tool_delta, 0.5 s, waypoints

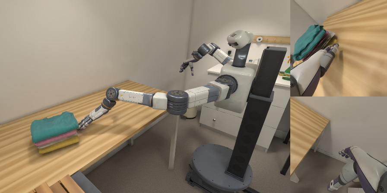R 343 384 1296, -8 99 -6, -66 -1 75, 96, tips 15 -12 123, 21 106 124, 4 106 125, -13 107 121, -28 103 103. L -262 539 755, -1 100 0, 97 1 26, 28, tips 56 -104 74, 26 -144 97, 4 -150 107, -17 -144 98, -40 -123 85. Base. Camera 1315, 0 42 91, 100 -1 0

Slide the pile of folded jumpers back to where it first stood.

R500500500500500500499t500500500i500501500m500500500r500500500l500501500 L489474502499500499501m500496494r499501501l500500500 B500500500
